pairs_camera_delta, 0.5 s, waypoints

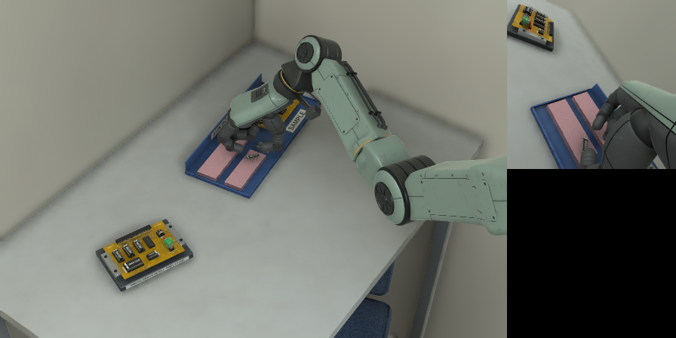R -3 -37 1707, -1 71 71, -100 0 -1, 18, tips 22 30 128, 23 83 130, 8 52 90, -13 48 79. Base. Camera 1193, 1 -72 -69

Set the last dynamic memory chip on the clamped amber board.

position x=-1 y=+4 z=+3 rotation rx=-0.8 ry=-8.8 rz=-9.0 grip=+1 thumb thumb_x=+0 thumb_y=+0 thumb_z=+0 index index_x=+0 index_y=+0 index_z=+0 middle middle_x=+0 middle_y=+0 middle_z=-1 ring ring_x=+0 ring_y=+0 ring_z=+0
